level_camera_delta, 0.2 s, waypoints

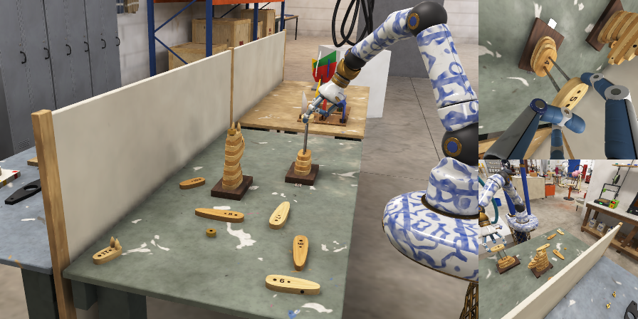R 274 412 1536, -46 88 12, -84 -48 25, 70, tips 0 28 103, 45 22 149, -45 22 149. Base. Camera 627, 1 35 94, 100 -3 0

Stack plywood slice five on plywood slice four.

R500505500500500500485t500500500i483497499m517497499
